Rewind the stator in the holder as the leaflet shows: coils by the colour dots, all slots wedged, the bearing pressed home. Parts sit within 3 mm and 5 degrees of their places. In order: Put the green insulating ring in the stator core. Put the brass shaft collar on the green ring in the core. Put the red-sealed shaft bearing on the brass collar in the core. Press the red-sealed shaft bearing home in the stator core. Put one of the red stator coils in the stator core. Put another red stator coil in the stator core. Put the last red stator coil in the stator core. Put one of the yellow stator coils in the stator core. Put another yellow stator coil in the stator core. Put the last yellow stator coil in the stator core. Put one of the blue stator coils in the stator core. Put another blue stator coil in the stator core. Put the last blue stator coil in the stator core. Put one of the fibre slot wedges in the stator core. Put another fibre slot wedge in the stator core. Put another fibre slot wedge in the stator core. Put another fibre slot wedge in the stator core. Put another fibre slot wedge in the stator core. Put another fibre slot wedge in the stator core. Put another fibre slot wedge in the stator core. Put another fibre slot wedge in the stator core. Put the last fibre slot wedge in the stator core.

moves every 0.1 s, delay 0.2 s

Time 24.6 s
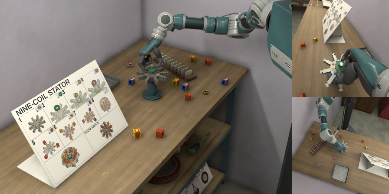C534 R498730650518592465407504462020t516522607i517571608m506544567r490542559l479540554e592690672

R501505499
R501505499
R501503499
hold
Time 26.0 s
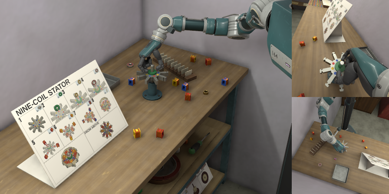C534 R498732650518592465407504462023t516520607i517573608m506544567r490542559l479540554e592691671

R502481500m500500504r500500502
R501483499r500500502l500500502
R501485499
R501488499r500500502
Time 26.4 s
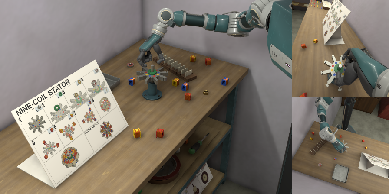C534 R498725650518592466407504462029t516516607i516578607m506543573r490542563l478539558e592688673

R501493499r500499501
Rr500499501
R501499499r500499501
hold
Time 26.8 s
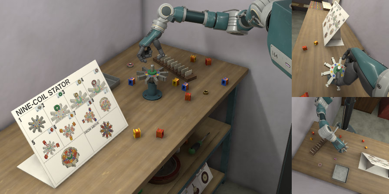C534 R498720650518592466407504462029t516516607i516578607m506543574r490541565l478539559e592687674

hold
Rt500498504i499503506
Rt503491512i498512514
Rt500482516i499521516
Rt497477511i500522509
R501499499t499482504i502512502
